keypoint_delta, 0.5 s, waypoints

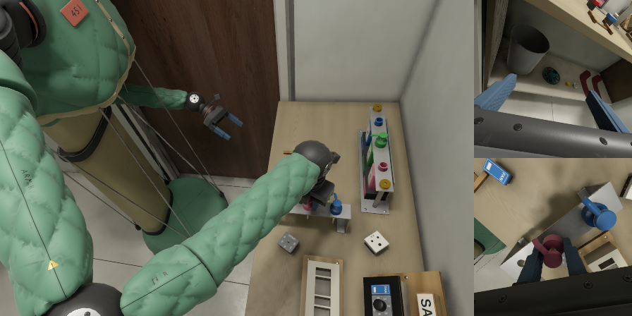R 72 758 374, 0 100 0, 80 0 -60, 31. L -174 937 830, 75 44 -50, -38 -33 -86, 110. Base. Camera 1693, -14 80 58, 99 17 0

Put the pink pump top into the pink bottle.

R500415500509500494493500505 L500500500 B500500500
